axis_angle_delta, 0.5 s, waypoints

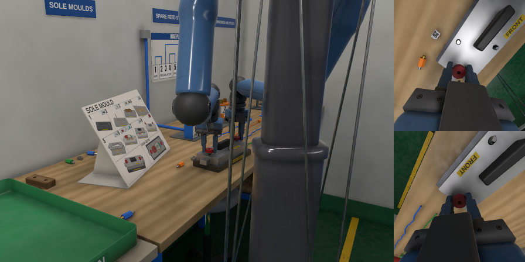R 461 52 73, 0 0 -100, -29 96 0, 31. L 302 174 75, 19 -3 -98, -19 -98 0, 31. Base. Camera -899 239 477, 96 -1 -27, -1 -100 1

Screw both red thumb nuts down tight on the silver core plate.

right position: 0.0 -0.1 -0.1; gripper: 1.6
left rotation: 0.26 0.96 0.00 3.0; gripper: 4.3
base: 0.0 0.0 0.0
